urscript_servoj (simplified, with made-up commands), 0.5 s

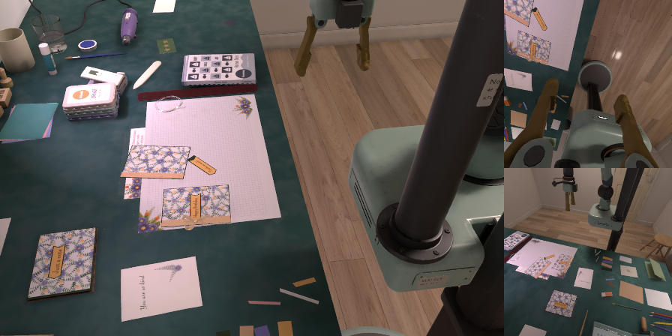R joints -40 6 106 0 66 37, 257 165 299, 2 2 -100, 5 -100 -2, 92. Torso joints 748. Camera -375 371 695, 71 -8 -70, -12 -99 -1
servoj([-0.6970, 0.1132, 1.8467, 0.0013, 1.1587, 0.6488])
rq_move(21)
set_torso([0.748])

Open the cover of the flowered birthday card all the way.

servoj([-0.9284, 0.1567, 1.8135, 0.0089, 0.9848, 0.5621])
rq_move(69)
